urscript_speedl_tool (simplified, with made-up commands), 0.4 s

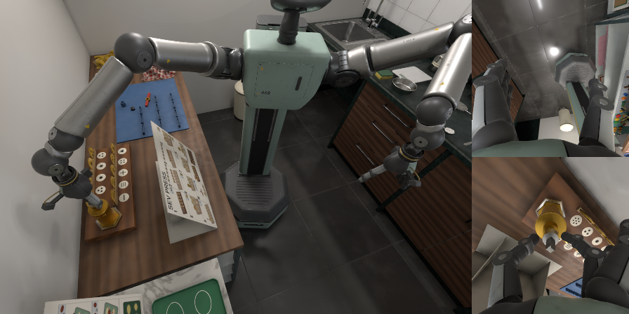R -463 735 359, 1 100 0, -90 1 44, 36, tips 0 -28 145, 23 102 129, 0 26 147, -23 98 133. L 563 691 445, 0 100 0, -100 0 2, 126, tips 0 76 145, 23 -74 147, 0 -74 147, -23 -74 147. Base. Camera 1706, 3 79 61, 100 -4 0

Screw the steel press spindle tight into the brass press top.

right: speedl(in_tool([0.001, 0.001, 0.001, 0.00, 0.00, 0.19]), a=5)
right: rq_move(235)
right: set_thumb([0.000, 0.012, -0.001])
right: set_index([0.000, 0.000, 0.000])
right: set_middle([0.000, -0.013, -0.002])
right: set_ring([0.000, 0.000, 0.000])
left: speedl(in_tool([0.000, 0.000, 0.000, 0.00, 0.00, 0.00]), a=5)
left: rq_move(0)
left: set_thumb([0.000, 0.000, 0.000])
left: set_index([0.000, 0.000, 0.000])
left: set_middle([0.000, 0.000, 0.000])
left: set_ring([0.000, 0.000, 0.000])
set_base([0.000, 0.000, 0.000])
